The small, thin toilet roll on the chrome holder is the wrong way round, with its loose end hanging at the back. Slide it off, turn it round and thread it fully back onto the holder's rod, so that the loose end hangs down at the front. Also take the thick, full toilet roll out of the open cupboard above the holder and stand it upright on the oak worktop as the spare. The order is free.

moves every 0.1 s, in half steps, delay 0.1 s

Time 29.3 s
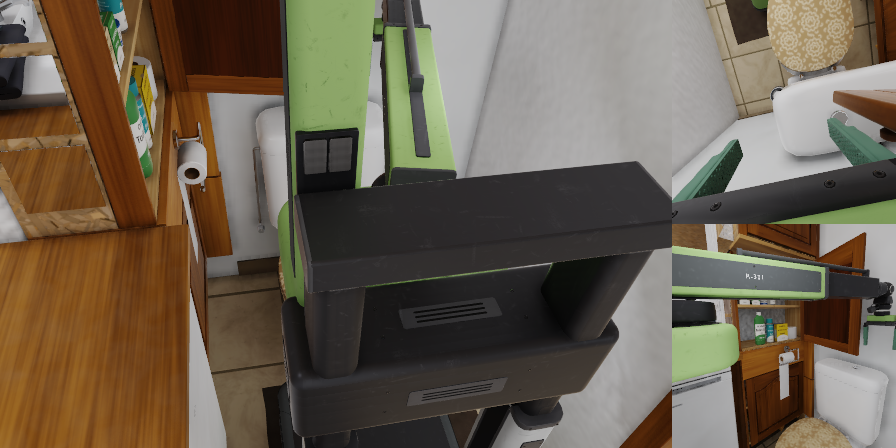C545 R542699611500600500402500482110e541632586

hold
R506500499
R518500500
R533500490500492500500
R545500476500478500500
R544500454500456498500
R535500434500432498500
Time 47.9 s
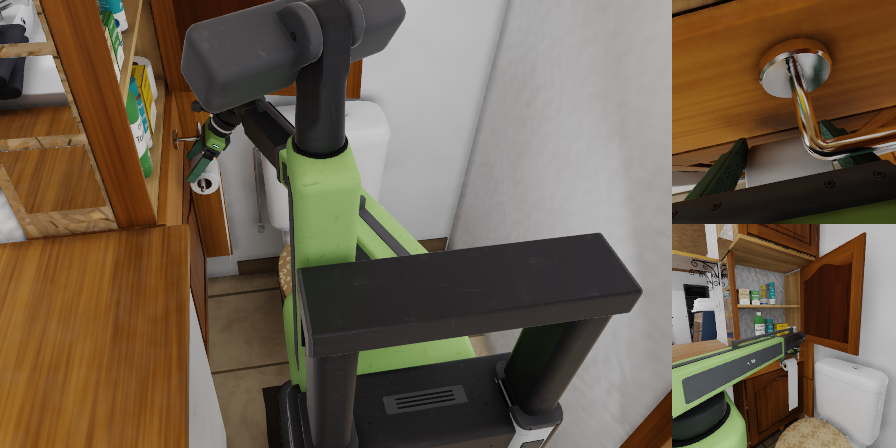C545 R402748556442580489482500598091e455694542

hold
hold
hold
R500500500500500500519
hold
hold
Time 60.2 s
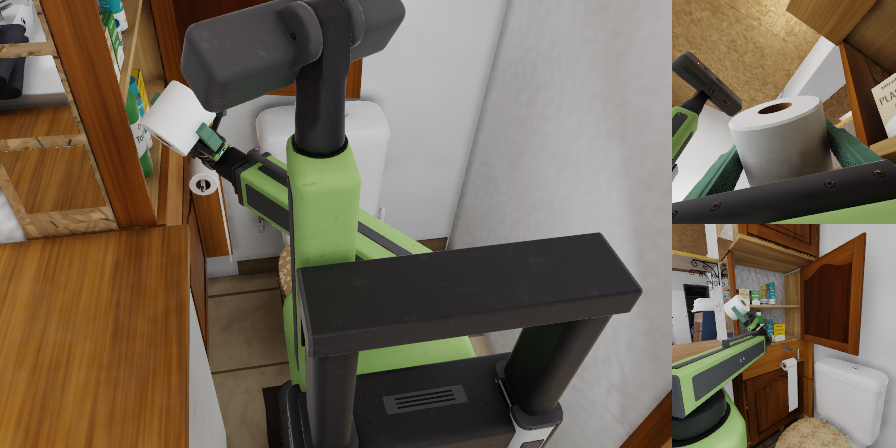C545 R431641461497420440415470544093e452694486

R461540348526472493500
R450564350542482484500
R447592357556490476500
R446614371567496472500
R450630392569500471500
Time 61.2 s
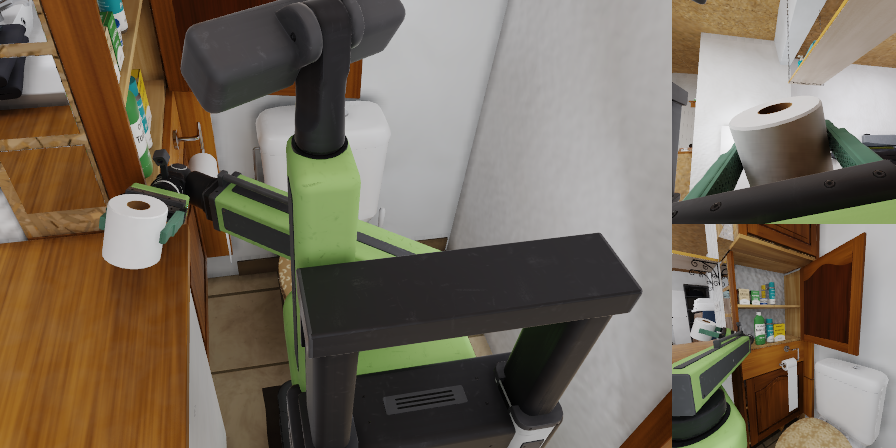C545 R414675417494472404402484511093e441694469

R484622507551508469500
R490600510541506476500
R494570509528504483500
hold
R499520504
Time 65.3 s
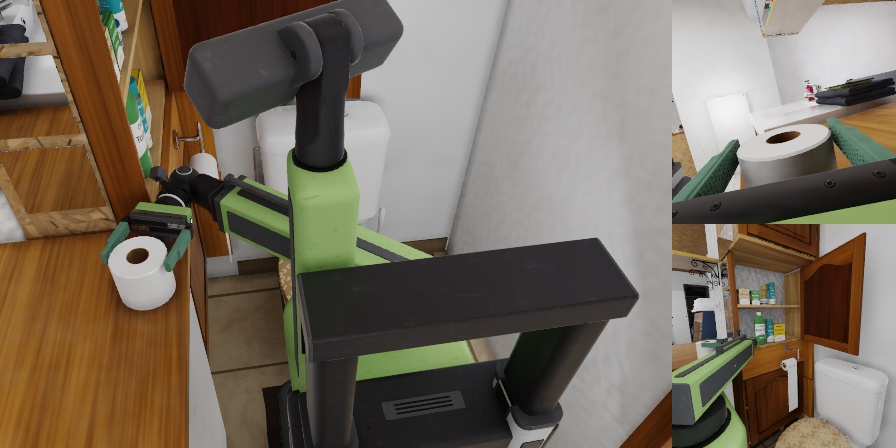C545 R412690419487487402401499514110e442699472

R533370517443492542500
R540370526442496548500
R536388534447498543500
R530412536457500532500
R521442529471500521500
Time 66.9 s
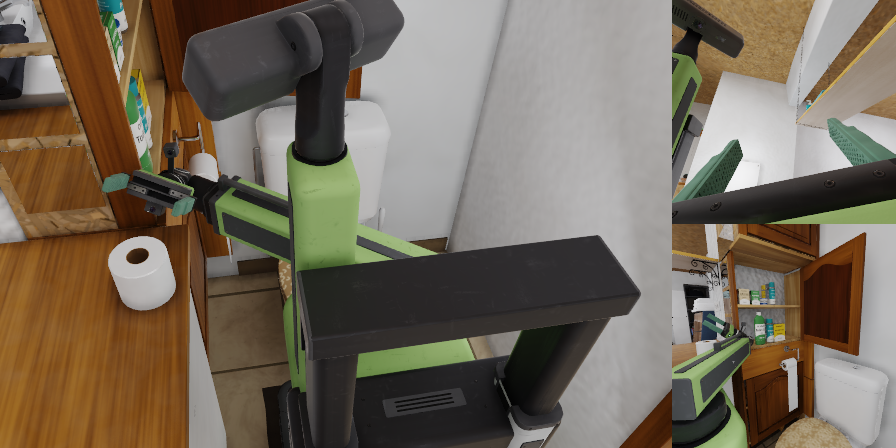C545 R420656425504441419406471517110e440697468

R500424500e501438494
R500426500e501438494
R500428500e500438498
R500434502e500438500
R500444500e499438504
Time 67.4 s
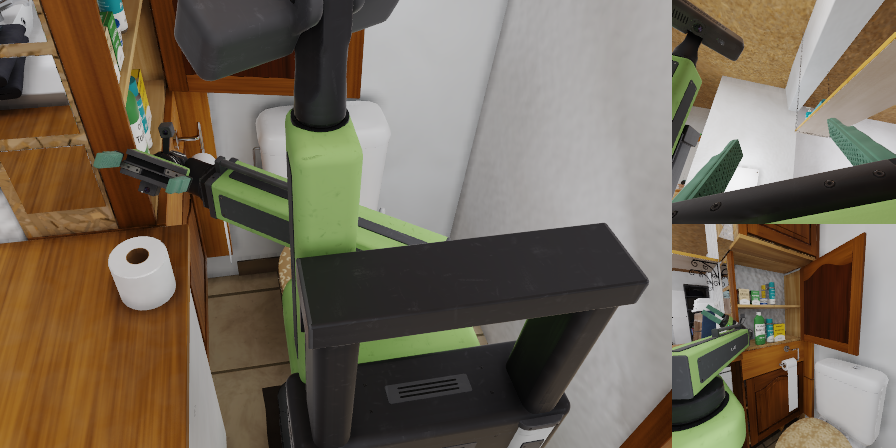C545 R420643425504440420406472517110e440685467

R500462500
R500480500
hold
hold
hold
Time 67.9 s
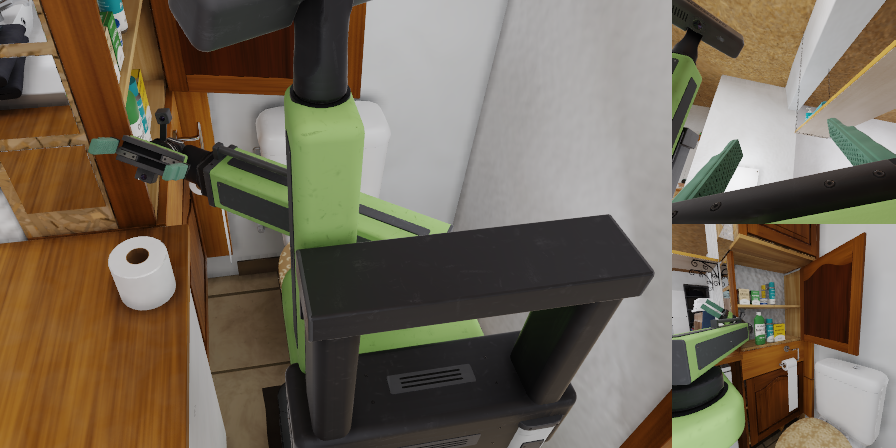C545 R420637425504441419406471517110e440677468

hold
hold
hold
hold
hold
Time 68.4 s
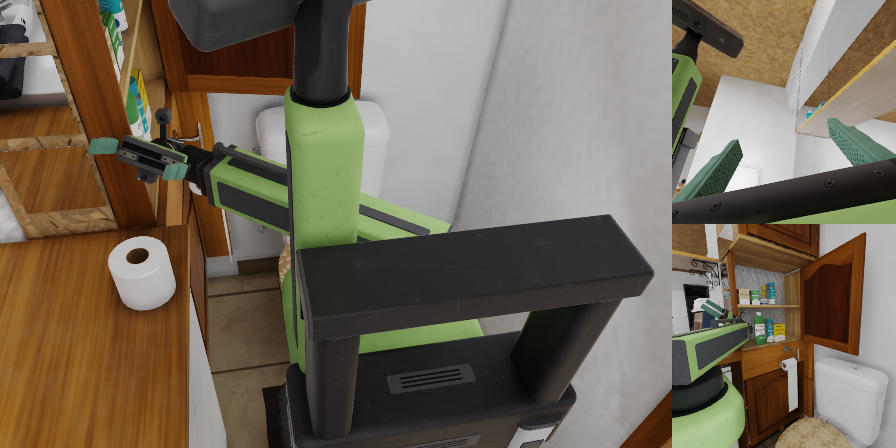C545 R420637425504441419406471517110e440677468

hold
hold
hold
hold
hold
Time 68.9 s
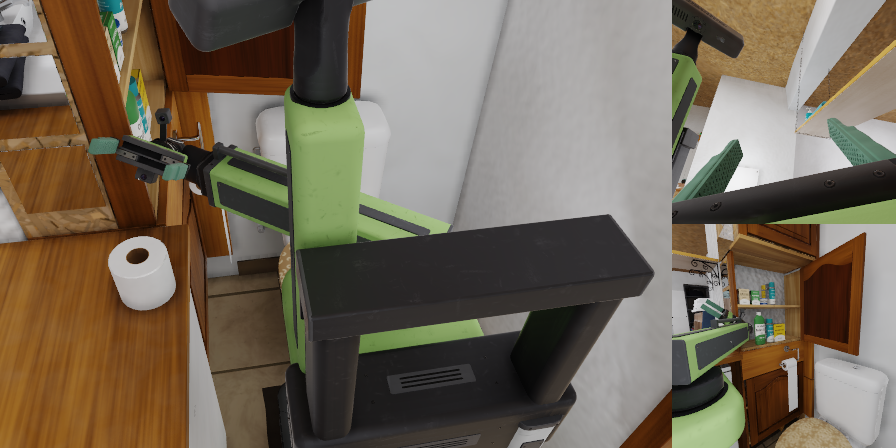C545 R420637425504441419406471517110e440677468

done
